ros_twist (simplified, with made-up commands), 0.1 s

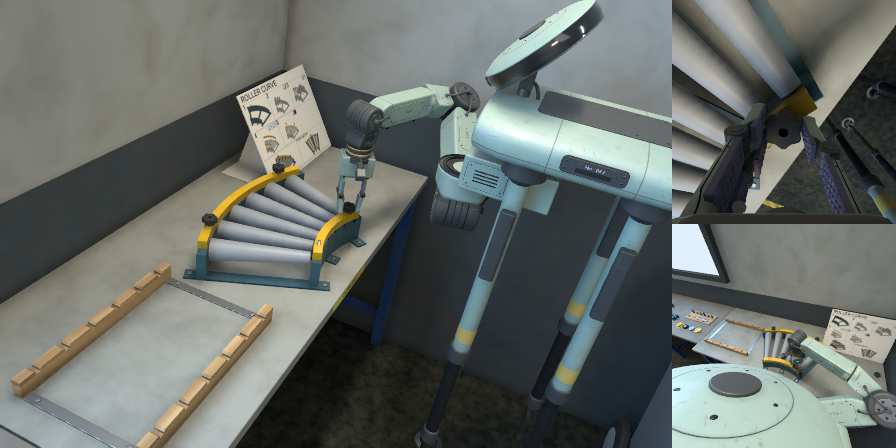R 493 10 904, 0 0 -100, -87 -50 0, 33. Base. Camera 73 1287 1668, 28 -80 -53, -90 -41 14

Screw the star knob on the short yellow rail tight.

twist: {linear: {x: 0.004, y: 0.007, z: -0.001}, angular: {x: 0.00, y: 0.00, z: -2.22}}
gripper: {position: 0.024}
cmd_vel: {linear: {x: 0.000, y: 0.000}, angular: {z: 0.00}}
